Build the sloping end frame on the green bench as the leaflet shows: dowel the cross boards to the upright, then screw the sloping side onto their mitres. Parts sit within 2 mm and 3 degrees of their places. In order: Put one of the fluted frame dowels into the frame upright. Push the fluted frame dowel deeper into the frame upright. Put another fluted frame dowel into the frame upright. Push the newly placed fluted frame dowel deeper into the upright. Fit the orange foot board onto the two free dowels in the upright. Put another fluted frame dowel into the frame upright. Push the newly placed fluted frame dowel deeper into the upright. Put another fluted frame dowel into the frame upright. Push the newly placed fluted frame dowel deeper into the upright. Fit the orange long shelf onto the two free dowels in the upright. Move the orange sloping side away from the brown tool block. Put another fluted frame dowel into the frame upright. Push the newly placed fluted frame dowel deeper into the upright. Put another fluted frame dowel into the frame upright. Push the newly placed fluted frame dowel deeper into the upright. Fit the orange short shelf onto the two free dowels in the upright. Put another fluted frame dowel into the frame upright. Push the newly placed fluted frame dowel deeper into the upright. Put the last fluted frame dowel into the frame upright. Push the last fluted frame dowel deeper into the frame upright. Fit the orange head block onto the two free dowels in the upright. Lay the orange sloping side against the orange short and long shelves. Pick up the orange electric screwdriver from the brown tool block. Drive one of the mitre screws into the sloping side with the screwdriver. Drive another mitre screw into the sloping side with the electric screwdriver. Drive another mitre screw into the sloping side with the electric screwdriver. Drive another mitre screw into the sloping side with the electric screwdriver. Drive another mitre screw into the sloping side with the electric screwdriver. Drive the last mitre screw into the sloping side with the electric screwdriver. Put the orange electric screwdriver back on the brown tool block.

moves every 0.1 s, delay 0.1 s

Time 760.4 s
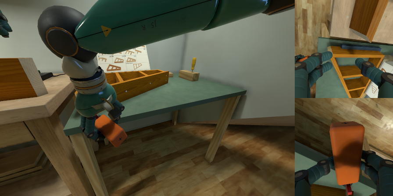C525 R471552310497596527437519425035t500477643i512529648m488530648e544476294 L413486321500594535451469582044t500531645i512470647m488470647e371435239 E500525

hold
hold
R490496509
hold
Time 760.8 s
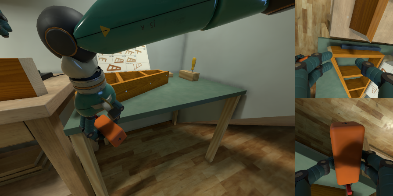C525 R470552310497596527437519425035t500477643i512529648m488530648e544476294 L413486321500594535451469582044t500531645i512470647m488470647e371435239 E500525

hold
R489496508
hold
hold
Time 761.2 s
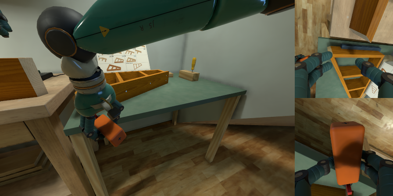C525 R470552310497596527437519425035t500477643i512529648m488530648e544476294 L413486321500594535451469582044t500531645i512470647m488470647e371435239 E500525

R490496509
hold
R490496508
hold
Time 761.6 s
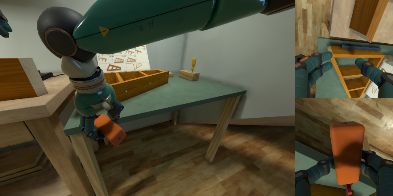C525 R470552310497596527437519425035t500477643i512529648m488530648e544476294 L413486321500594535451469582044t500531645i512470647m488470647e371435239 E500525

R490496508
R490496508
hold
R490496508
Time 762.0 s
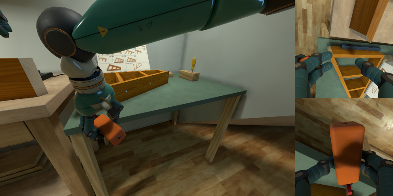C525 R470552311497596527437519425035t500477643i512529648m488530648e543476293 L413486321500594535451469582044t500531645i512470647m488470647e371435239 E500525

R490496508
hold
R490496508
R490496508
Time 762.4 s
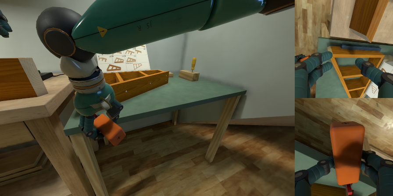C525 R469552311497596527437519425035t500477643i512529648m488530648e543476293 L413486321500594535451469582044t500531645i512470647m488470647e371435239 E500525

R490496508
R490496508
R490496508
R490496508
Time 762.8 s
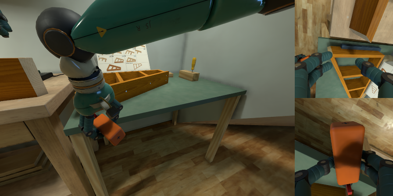C525 R469552311497596527437519425035t500477643i512529648m488530648e543476293 L413486321500594535451469582044t500531645i512470647m488470647e371435239 E500525

R490496508
R490496508
hold
R490496508
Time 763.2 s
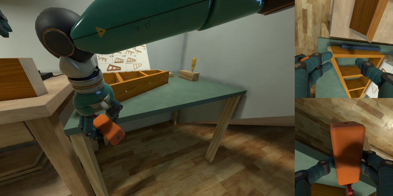C525 R469552311497596527437520425035t500478643i512530648m488530648e542476293 L413486321500594535451469582044t500531645i512470647m488470647e371435239 E500525

hold
R489496509
hold
hold
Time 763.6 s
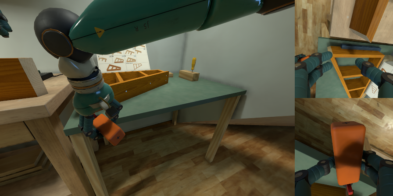C525 R469552311498596528437520425035t500478642i512530648m488530648e542476293 L413486321500594535451469582044t500531645i512470647m488470647e371435239 E500525

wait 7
R492496506500500503500
R495497504500500502500
R499498500
R504498496499500501500
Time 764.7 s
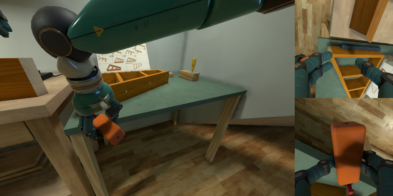C525 R469552311498596529437521425035t500478642i512530648m488530648e542476293 L413486321500594535451470582044t500531645i512470647m488470647e371435239 E500525

R512494489
R519488481t500532484i500469488m500469488
R519475477e518482504
R514465475e514475503
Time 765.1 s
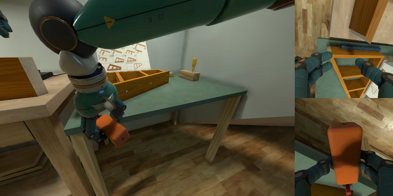C525 R474550306498596528437521425035t500476644i512528647m488529647e548474294 L413487321500594535451470582044t500531645i512470647m488470647e371435239 E500525

R511459475
R510458474
R510457474
R510459476
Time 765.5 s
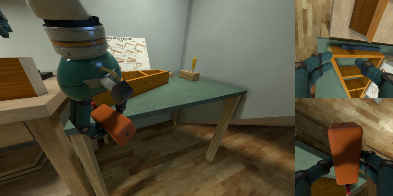C525 R480534296497596528437520425035t500476644i512529647m488529647e553464295 L413487321500594535451470582044t500531645i512470647m488470647e371435239 E500525

R508466480
R506475486
R503487492
hold
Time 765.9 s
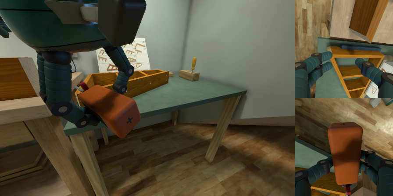C525 R483519287497596528437520425035t500476644i512529647m488529647e555456294 L413487321500594535451470582044t500531645i512470647m488470647e371435239 E500525

hold
hold
R500498500 B502499503
Rt500533483i500470489m500470489 B509496510
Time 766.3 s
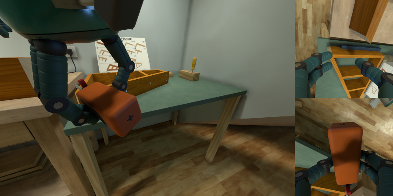C525 R483519286498596528437520425035t500476644i512528647m488529647e555455294 L413486321500594535451470582044t500531645i512470647m488470647e371435239 E500525

B518491521
B528487532
B538483543
B546480552
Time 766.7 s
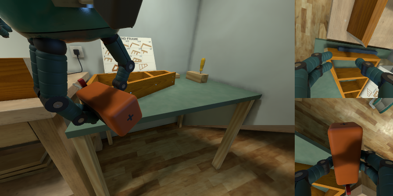C525 R483518286498596528437520425035t500477643i512529647m488529647e556455292 L413486321500594535451470581044t500531645i512470647m488470647e371435239 E500525

B552478559
B557476564
B560475568
B562475571
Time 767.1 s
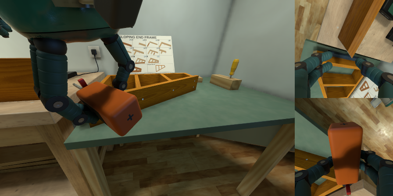C525 R483518287498596528437520425035t500477643i512529647m488529647e556455290 L413486321500594535451470581044t500531645i512470647m488470647e371435239 E500525

B563475572
B562475570
B558475566
B553477561
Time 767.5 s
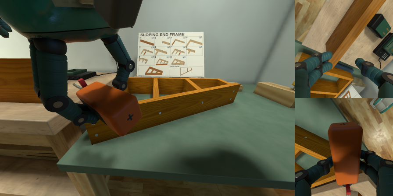C525 R483518286498596528437520425035t500477643i512529647m488529647e556455290 L413486321500594535451470582044t500531645i512470647m488470647e370435239 E500525

B547480555
B540483547
B532486537
B523490526
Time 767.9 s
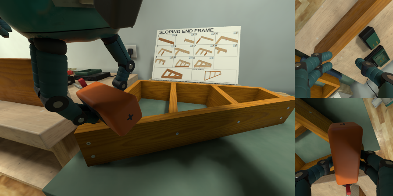C525 R483518286498596527437520425035t500477643i512529647m488529647e556455291 L413486321500594535451470582044t500531645i512470647m488470647e371435239 E500525

B513494515
hold
hold
hold
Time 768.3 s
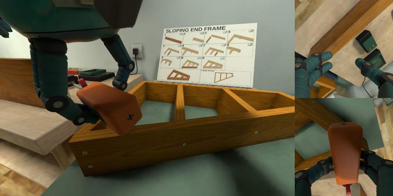C525 R483518286498596528437520425035t500477643i512529647m488529647e555455294 L413486321500594535451470582044t500531645i512470647m488470647e371435239 E500525

hold
hold
Rt500534482i500471490m500470490
hold
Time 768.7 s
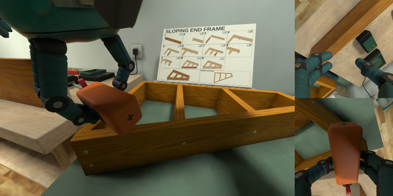C525 R483518286498596528437520425035t500477643i512529647m488529647e555455294 L413486321500594535451470582044t500531645i512470647m488470647e371435239 E500525

hold
hold
R511496501499498498500
R523492502498495496500
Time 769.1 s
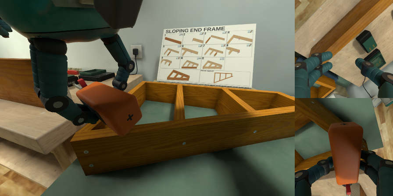C525 R484518286498596528437520425035t500477643i512529647m488529647e555455294 L413486321500594535451470582044t500531645i512470647m488470647e371435239 E500525

R537488503498493495500
R547486504497491493500
R551484505497490492500
R551484505496490492500
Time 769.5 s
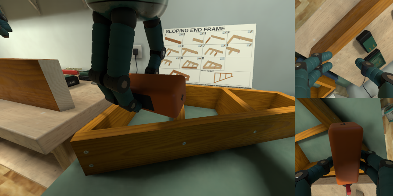C525 R501513288503597524448522417035t500477643i512529647m488529647e568452293 L413486321500594535451470582044t500531645i512470647m488470647e371435239 E500525

R551484505496490491500
R552484505497490491500e544487482
R552484504497490491500e543487479
R551484504496490491500e542490477
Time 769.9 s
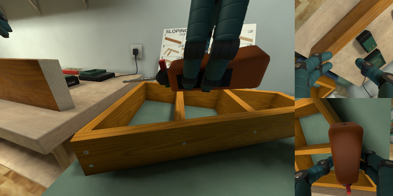C525 R523507290511597521464524410035t500477643i512529647m488529647e588447287 L413487321500594535451470582044t500531645i512470647m488470647e371435239 E500525

R551485505496490492500e539494475
R551484505497491492500e539493472
R551484505497491491500e535493471
R551484505497491491500e531493469
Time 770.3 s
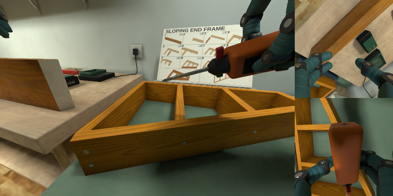C525 R546500292520596518481522404035t500477643i512529647m488529647e606444276 L413486321500594535451470582044t500531645i512470647m488470647e371435239 E500525

R551486505496494490500
R551489507495497490500
R551491509495500489500e517496477
R551492509495503487500e513490479
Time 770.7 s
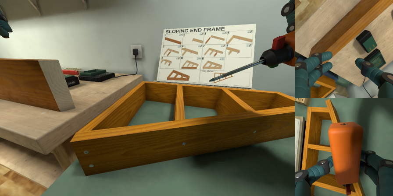C525 R568495295532594513491517402035t500477643i512529647m488529647e619442264 L413487321500594535451470582044t500531645i512470647m488470647e371435239 E500525

R551493509495504487500e508488482
R551493509495505487500e507493485
R551493510495505487500e507494488
R552494511495505487500e504493489 Le501497499
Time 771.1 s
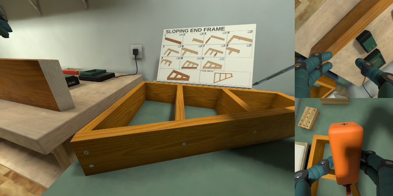C525 R591492298550587504488511401035t500477643i512529647m488529647e624439255 L413487321500594535451470582044t500531645i512470647m488470647e371435239 E500525

R552494511495504487500e503493491 Le500502501
R551494510495504487500e502496493
R551492510496504487500e502497494
R552493510496505486500t500534481e500498498
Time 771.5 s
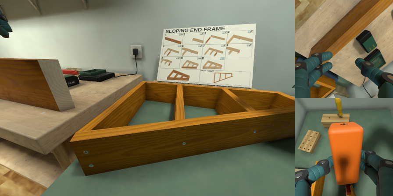C525 R614490302564576493483506402035t500477643i512529647m488529647e625437251 L413486321500594535451470582044t500531645i512470647m488470647e371435239 E500525

R552494510496505486500e498497501
R552494511495504487500e499500502
R552493511496504487500e499503504
R552494511496504487500e498504507
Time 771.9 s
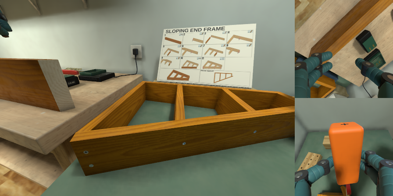C525 R637487306577562483477502403035t500477643i512529647m488530647e625436250 L413486321500594535451470582044t500531645i512470647m488470647e371435239 E500525

R551494511495504486500
R551496511495503487500
R551503511496503488500
R551507511497503488500
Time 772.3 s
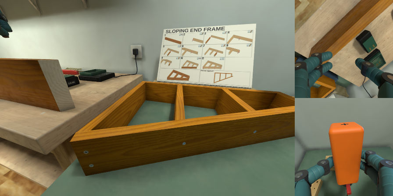C525 R660485310585546474471499404035t500477643i512529647m488530647e625439254 L413486321500594535451470582044t500531645i512470647m488470647e371435239 E500525

R550513511497503489500
R549518511497502490500
R549520511496502490500
R547520511497502490500
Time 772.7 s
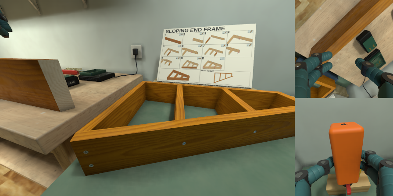C525 R682491313589531467466498406035t500477643i512529647m488530647e622446261 L413486321500594535451470582044t500531645i512470647m488470647e371435239 E500525

R538516509498501492500
R527511507498500494500
R514505505
hold
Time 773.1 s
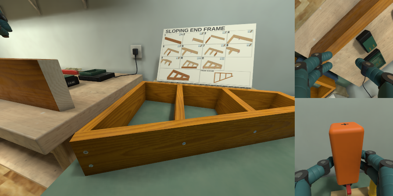C525 R697497316590521463462498407035t500477643i512529647m488530647e616460272 L413486321500594535451470582044t500531645i512470647m488470647e371435239 E500525

hold
R499500501
hold
hold
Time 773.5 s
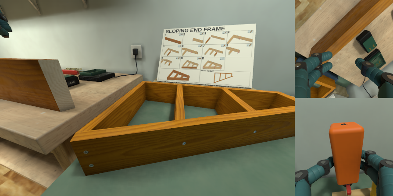C525 R697497316591521464463498407035t500477643i512529647m488530647e616462273 L413486321500594535451470582044t500531645i512470647m488470647e371435239 E500525

R499504500501500499500
R498509499
R498511499
R499509500
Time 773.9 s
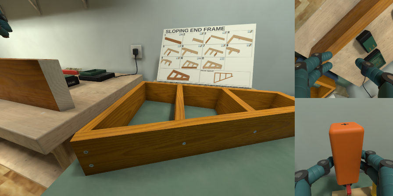C525 R697500316591520464463499407035t500477643i512529647m488530647e616463273 L413486321500594535451470582044t500531645i512470647m488470647e371435239 E500525

R500507500501500500500
R500506500
R499506500
R499506500
